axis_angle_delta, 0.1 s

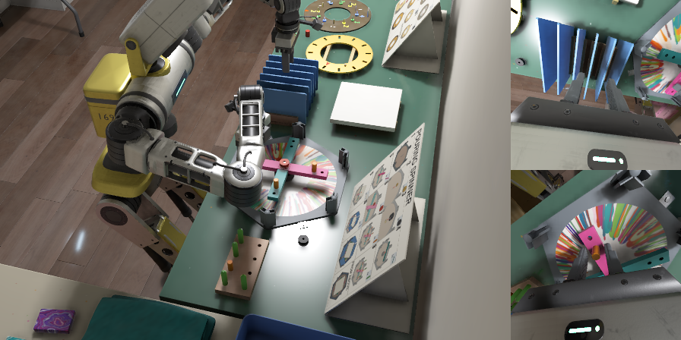R 298 8 73, 0 1 -100, 32 95 1, 31. L 341 305 184, 0 0 -100, -7 -100 0, 41. Base. Camera 611 -1177 1227, -18 69 -70, 98 21 -5

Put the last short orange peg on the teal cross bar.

right position: 0.0 0.0 1.0; rotation: -0.32 0.22 -0.92 0.1
left position: 0.0 0.0 0.0
base: 0.0 0.0 0.0
